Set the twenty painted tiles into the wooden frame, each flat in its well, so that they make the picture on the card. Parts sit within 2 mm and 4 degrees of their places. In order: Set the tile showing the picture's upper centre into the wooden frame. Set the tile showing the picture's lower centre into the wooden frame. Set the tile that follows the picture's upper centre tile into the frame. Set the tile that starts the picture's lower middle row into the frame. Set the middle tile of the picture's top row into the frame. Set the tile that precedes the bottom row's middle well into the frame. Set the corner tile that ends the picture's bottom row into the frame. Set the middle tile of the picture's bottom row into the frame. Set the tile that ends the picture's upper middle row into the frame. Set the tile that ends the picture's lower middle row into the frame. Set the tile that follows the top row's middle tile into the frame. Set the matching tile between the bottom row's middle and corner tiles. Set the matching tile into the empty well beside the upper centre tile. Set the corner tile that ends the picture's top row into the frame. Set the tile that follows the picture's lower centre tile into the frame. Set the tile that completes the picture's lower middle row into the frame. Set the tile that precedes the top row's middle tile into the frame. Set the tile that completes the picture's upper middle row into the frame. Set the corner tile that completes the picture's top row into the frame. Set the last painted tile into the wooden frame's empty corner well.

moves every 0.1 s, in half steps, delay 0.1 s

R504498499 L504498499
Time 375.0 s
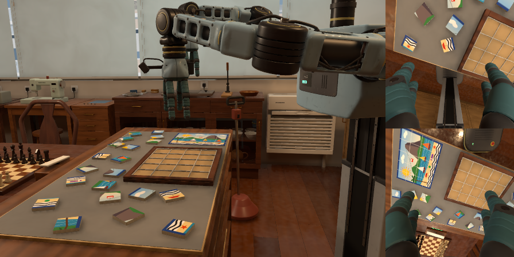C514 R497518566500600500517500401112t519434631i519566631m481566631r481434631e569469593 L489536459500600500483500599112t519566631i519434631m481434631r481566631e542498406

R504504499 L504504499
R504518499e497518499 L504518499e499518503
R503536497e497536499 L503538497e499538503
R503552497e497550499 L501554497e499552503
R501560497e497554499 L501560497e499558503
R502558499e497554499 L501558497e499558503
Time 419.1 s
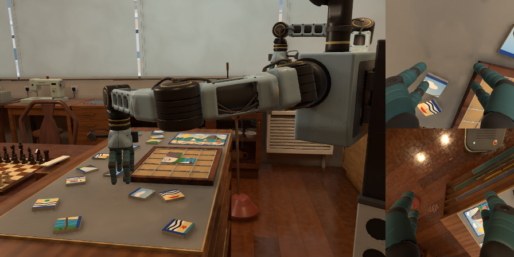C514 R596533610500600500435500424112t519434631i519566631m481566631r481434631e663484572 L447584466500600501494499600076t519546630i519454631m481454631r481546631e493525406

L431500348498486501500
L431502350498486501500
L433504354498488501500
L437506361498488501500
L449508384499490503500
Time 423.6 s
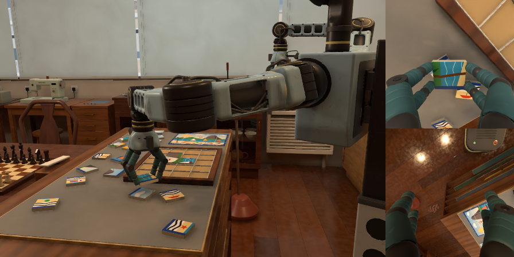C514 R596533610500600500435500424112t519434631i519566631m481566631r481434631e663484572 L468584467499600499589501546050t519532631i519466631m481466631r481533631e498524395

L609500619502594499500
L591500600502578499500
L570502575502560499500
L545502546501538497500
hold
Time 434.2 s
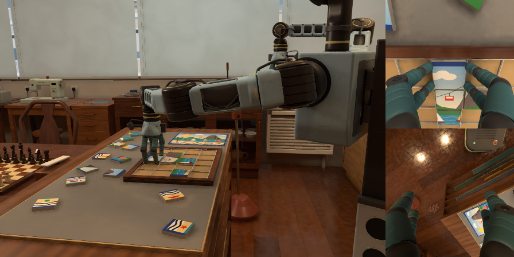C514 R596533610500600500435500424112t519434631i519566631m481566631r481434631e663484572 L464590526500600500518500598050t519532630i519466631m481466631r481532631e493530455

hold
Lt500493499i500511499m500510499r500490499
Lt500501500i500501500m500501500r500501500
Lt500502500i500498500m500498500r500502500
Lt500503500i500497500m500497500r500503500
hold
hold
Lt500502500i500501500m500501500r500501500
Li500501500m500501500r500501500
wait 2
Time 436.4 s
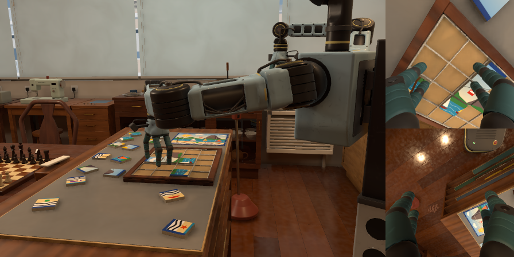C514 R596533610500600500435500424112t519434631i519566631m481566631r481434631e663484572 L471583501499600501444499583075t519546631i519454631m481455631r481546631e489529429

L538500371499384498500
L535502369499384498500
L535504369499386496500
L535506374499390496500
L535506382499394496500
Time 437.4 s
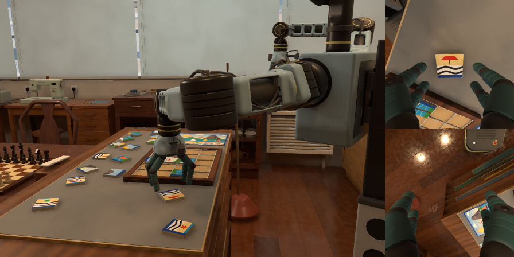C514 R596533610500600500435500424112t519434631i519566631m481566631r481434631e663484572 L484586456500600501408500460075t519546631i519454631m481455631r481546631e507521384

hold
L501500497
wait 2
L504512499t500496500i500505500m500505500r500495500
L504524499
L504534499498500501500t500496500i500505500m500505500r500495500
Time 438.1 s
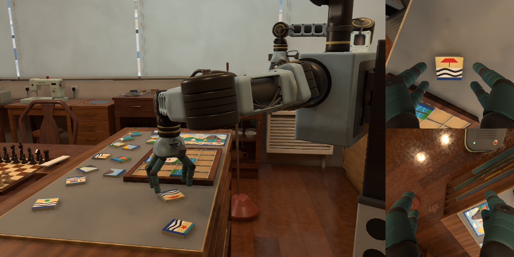C514 R596533610500600500435500424112t519434631i519566631m481566631r481434631e663484572 L484586456500600500409500458074t519545631i519455631m481455631r481545631e507521383

L502534499t500496500i500505500m500505500r500495500
L502528499t500496500i500505500m500505500r500495500
L502520499t500496500i500505500m500505500r500495500
Lt500496500i500505500m500505500r500495500
Lt500495500i500505500m500505500r500495500
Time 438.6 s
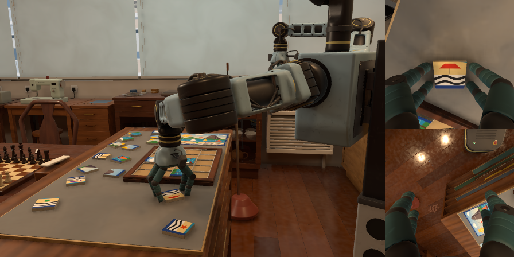C514 R596533610500600500435500424112t519434631i519566631m481566631r481434631e663484572 L484593456500600499409500458060t519539631i519462631m481463631r481538631e506522385

Lt500495500i500505500m500505500r500495500
Lt500495500i500505500m500505500r500495500
Lt500499500i500502500m500502500r500498500
Lt500494499i500509499m500510499r500491499
Lt500489498i500517497m500518497r500483497
Lt500486497i500522495m500522495r500479495
Lm500522495
L499502498500498500500
hold
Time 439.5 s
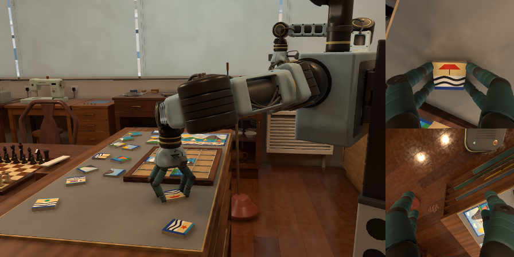C514 R596533610500600500435500424112t519434631i519566631m481566631r481434631e663484572 L484593456500600500409500458050t519533631i519466631m481466631r481533631e506522385

hold
L499492498
L502480499500502500500
L504466505500510500500
L511456513500520500500
L517456532501544502500
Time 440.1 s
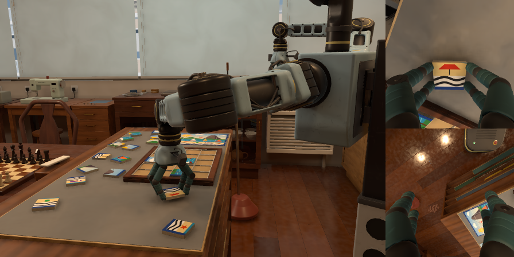C514 R596533610500600500435500424112t519434631i519566631m481566631r481434631e663484572 L484591456500600500409500459050t519533631i519466631m481466631r481533631e506522384

L526464550501566502500
L532478567500588500500
L537490576500602500500e456518562
L539496582500610500500
L541498583502612499500
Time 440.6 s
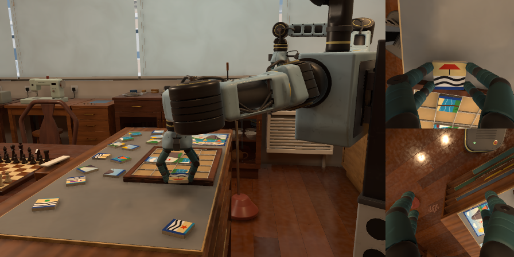C514 R596533610500600500435500424112t519434631i519566631m481566631r481434631e663484572 L489584467500600500400500508050t519533631i519466631m481466631r481533631e501524392

L541498583502612499500
L541500583500612500500
L541500583500614500500
L541500583500612500500
L540500579502610499500
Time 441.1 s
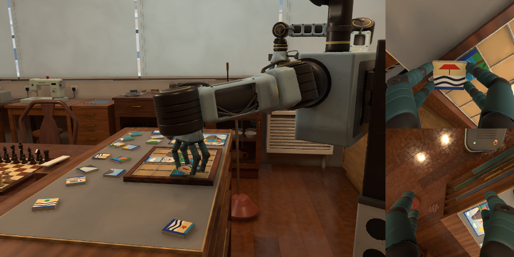C514 R596533610500600500435500424112t519434631i519566631m481566631r481434631e663484572 L498584486500600499440500580050t519533631i519466631m481466631r481533631e492529410

L539500575502604499500e486506583
L532500561502586499500
L525500547502566499500
L514500527503540501500
L506500513503522501500
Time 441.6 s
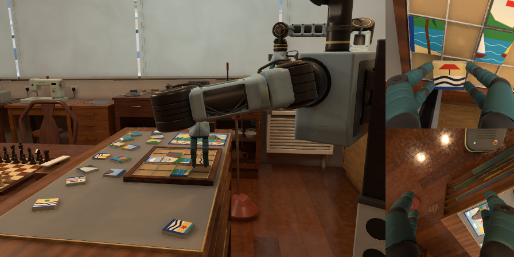C514 R596533610500600500435500424112t519434631i519566631m481566631r481434631e663484572 L505585501500600499507501600050t519533631i519466631m481466631r481533631e489530426

L503500503
hold
hold
L501506497
L501514496
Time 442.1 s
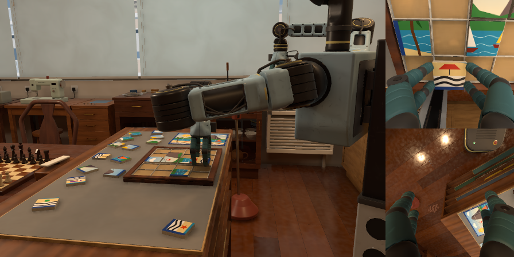C514 R596533610500600500435500424112t519434631i519566631m481566631r481434631e663484572 L506585503500600500517500599050t519533631i519466631m481466631r481533631e489531428

L501520496499498498500
L501522496
L499518498
L499514498
hold
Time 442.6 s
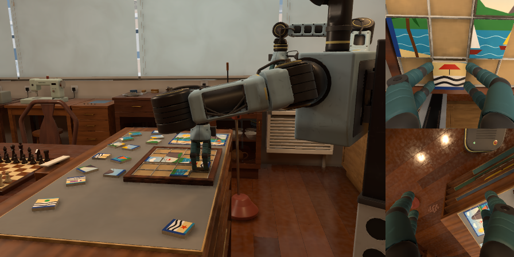C514 R596533610500600500435500424112t519434631i519566631m481566631r481434631e663484572 L506589503500600500516500599050t519533631i519466631m481466631r481533631e489532428

L501502497
hold
hold
Lt500494499i500511498m500511498r500490498
Lt500499500i500499500m500499500r500499500
Lt500502500i500498500m500498500r500502500
Lt500503500i500497500m500497500r500503500
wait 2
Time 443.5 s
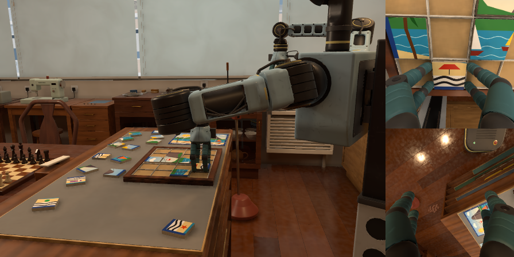C514 R596533610500600500435500424112t519434631i519566631m481566631r481434631e663484572 L506590503500600500516500599055t519535631i519464631m481463631r481535631e489533428

Lt500501500
Lr500501500
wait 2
L501494497t500510500i500491500m500491500r500510500
L501486496501500502500
L497476484501494502500
L491472469500488500500
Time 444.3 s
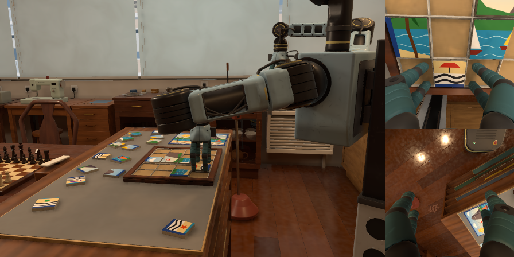C514 R596533610500600500435500424112t519434631i519566631m481566631r481434631e663484572 L506588503500600500516500599073t519545631i519456631m481456631r481544631e489532428

L480472437500474500500
L469478405500460500500
L462486371500446500500
L459494349500438500500
L461498338499434498500
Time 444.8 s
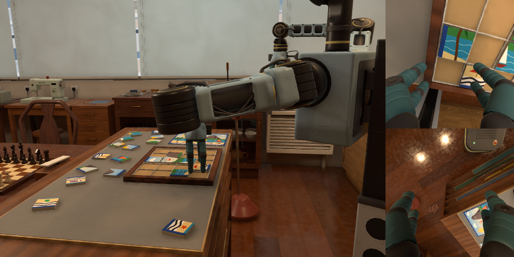C514 R596533610500600500435500424112t519434631i519566631m481566631r481434631e663484572 L500584485500600501490499599076t519546631i519454631m481454631r481546631e491529412

L464498335497432499500
L468500333497432499500
L472500334498430501500
L476500333498430501500e633448395
L481502333497432499500e639454412
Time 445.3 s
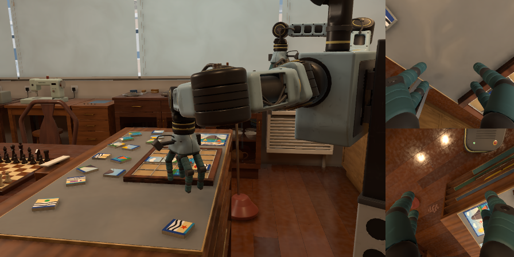C514 R596533610500600500435500424112t519434631i519566631m481566631r481434631e663484572 L493584450500600501443499582076t519546631i519454631m481454631r481546631e511518379

L486504336497434499500
L489508345497436499500
L493508369498446501500
L497508399498460501500
L499506437498476501500
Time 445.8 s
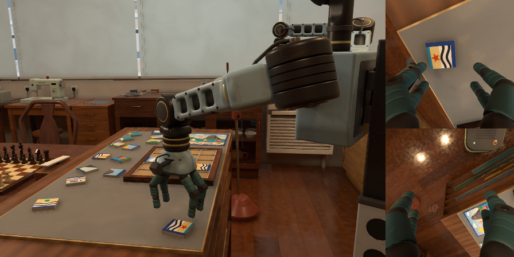C514 R596533610500600500435500424112t519434631i519566631m481566631r481434631e662484572 L490585418500600501412500548076t519546631i519454631m481454631r481546631e539509365

L500504468498488501500
L500502487
L501502496500498500500
hold
hold
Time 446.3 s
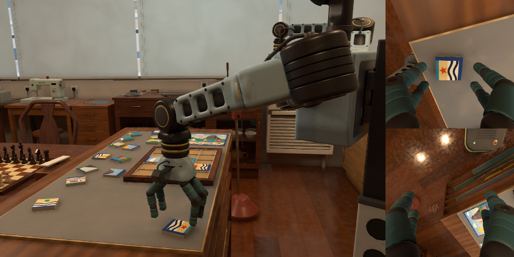C514 R596533610500600500435500424112t519434631i519566631m481566631r481434631e662484572 L490586412500600500409500541076t519546631i519454631m481454631r481546631e545507364

hold
L503512501500502500500t500494500i500505500m500505500r500494500
L504524501e492508501
L505534502500504500500t500494500i500505500m500505500r500494500
L504534501t500495500i500505500m500505500r500495500
L504530501t500495500i500505500m500505500r500494500
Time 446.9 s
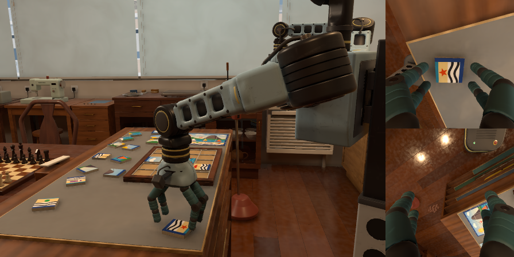C514 R596533610500600500435500424112t519434631i519566631m481566631r481434631e662484572 L490589412500600500409500542066t519541631i519458631m481458631r481541631e544508365

L502522499t500495500i500505500m500505500
Lt500495500i500505500m500505500r500495500
Lt500495500i500505500m500505500r500495500
L502500499500500500500t500495500i500505500m500505500r500495500
Lt499500500m500501500r500499500
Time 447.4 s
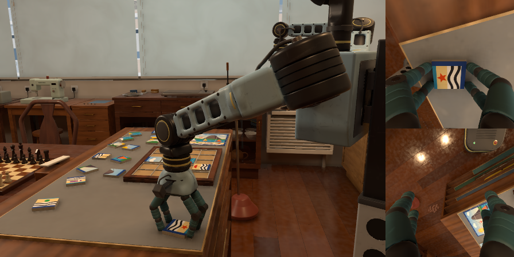C514 R596533610500600500435500424112t519434631i519566631m481566631r481434631e662484572 L490593413500600500409500542055t519534631i519463631m481464631r481535631e542508365

Lt500497500i500505500m500505500r500495500
Lt500492499i500513498m500513498r500487498
Lt500486497i500521496m500521496r500479496
Lm500521495r500479495
Li500520496
hold
L501496497
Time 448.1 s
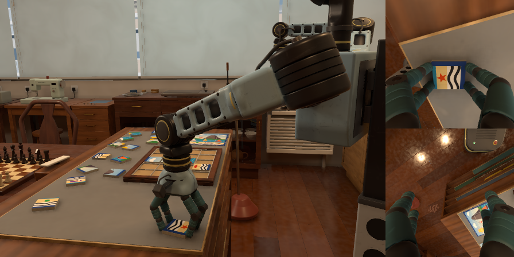C514 R596533610500600500435500424112t519434631i519566631m481566631r481434631e662484572 L490593413500600500409500542050t519532631i519465631m481466631r481532631e542508365

L501488497
L502474506500504500500
L503460520500512500500
L502456548500528500500
L502460584500550500500
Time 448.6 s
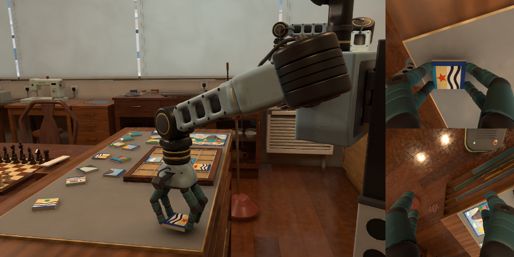C514 R596533610500600500435500424112t519434631i519566631m481566631r481434631e662484572 L490589414500600500411500546050t519532631i519465631m481466631r481532631e543508365

L501472618500572500500e409532525
L503484645500588500500e381544541
L506494659500596500500
L511498666502600499500
L516500668502600499500
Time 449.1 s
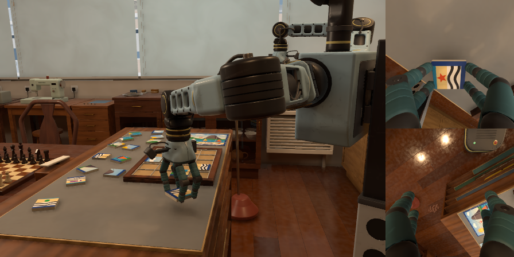C514 R596533610500600500435500424112t519434631i519566631m481566631r481434631e662484572 L491584442500600499451501587050t519532631i519465631m481466631r481532631e523514371

L520500669502602499500
L524500667502602499500
L526498669502602499500
L530498667504602501500e430536659
L534498666504602501500e449526666
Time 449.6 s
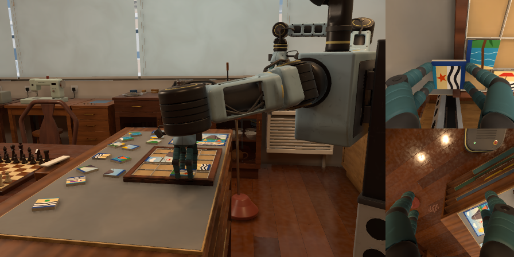C514 R596533610500600500435500424112t519434631i519566631m481566631r481434631e663484572 L495584479501600498525501597050t519532631i519465631m481466631r481532631e496526399

L538500665503602501500e468518670
L542500663502602499500e485512672
L545500662502600499500
L549500661504600499500
L552500658504600501500
